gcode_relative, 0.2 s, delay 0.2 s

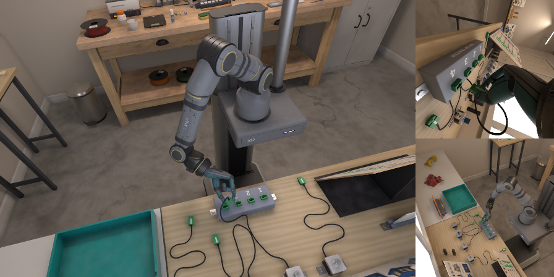R 382 -197 93, 82 3 -57, -1 100 4, 7, tips 14 26 105, 12 55 106, 6 38 53. Base. Camera 742 -302 783, -67 11 -73, 23 97 -7

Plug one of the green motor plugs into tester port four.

G91 G1 X-0.1 Y-0.1 Z-0.6 A0.1 B-0.2 C0.0 S0.0
